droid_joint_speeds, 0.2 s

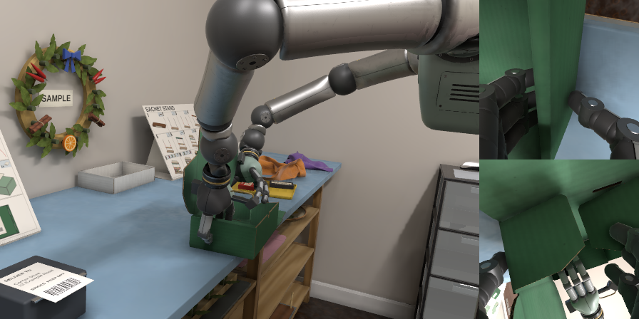R joints 73 35 -106 70 -40 42 -44, 544 -93 60, -20 74 -64, -97 -5 25, 110, tips 0 -59 145, 23 57 147, 0 69 143, -23 55 147. L joints 79 44 -110 103 -42 -10 57, 517 133 41, 17 -33 -93, -5 94 -34, 19, tips 0 17 143, 23 -21 146, 0 -19 146, -23 -19 146. Torso joints 821. Base. Camera 115 974 391, 38 -91 -18, -91 -40 8

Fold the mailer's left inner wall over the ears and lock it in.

[0.00, 0.00, 0.00, 0.00, 0.00, 0.00, 0.00, 0.25, 0.000, 0.000, 0.000, 0.000, 0.000, 0.000, 0.000, 0.000, 0.000, 0.000, 0.000, 0.000, -0.09, 0.26, -0.05, -0.01, 0.46, 0.32, -0.33, 0.98, 0.000, -0.013, -0.001, 0.000, 0.013, -0.002, 0.000, 0.006, 0.000, 0.000, 0.010, -0.001, 0.000, 0.000, 0.000, 0.00]
